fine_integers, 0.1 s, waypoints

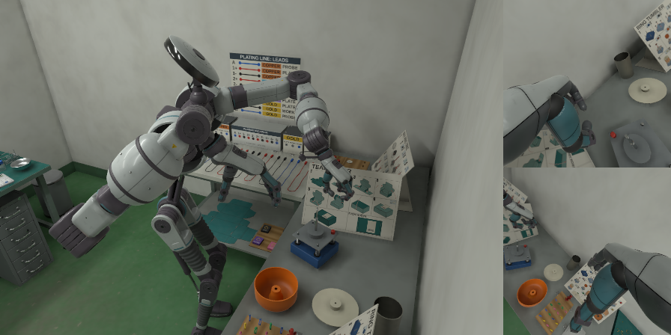R 348 -580 573, 1 0 -100, 100 0 1, 119, tips 21 -14 152, 30 130 154, 6 130 155. L 650 -159 287, 5 -4 -100, -82 56 -6, 14, tips 24 -34 133, 26 -82 135, 9 -54 92. Base. Camera 460 -1360 1127, -11 86 -51, 99 11 -3
34824,-57968,57331,22191,22218,92,11900,2132,-1359,15191,2994,12962,15359,577,13029,15450,65040,-15875,28708,-14540,27552,-903,1354,2390,-3443,13324,2576,-8230,13548,859,-5444,9205,0,0,0

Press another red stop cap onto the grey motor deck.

34823,-58012,57329,22227,22211,-9,11900,2125,-1353,15192,2996,12954,15362,572,13023,15453,66418,-11060,34368,-16582,26418,-716,1369,2394,-3423,13325,2565,-8248,13546,860,-5450,9240,44,25,0
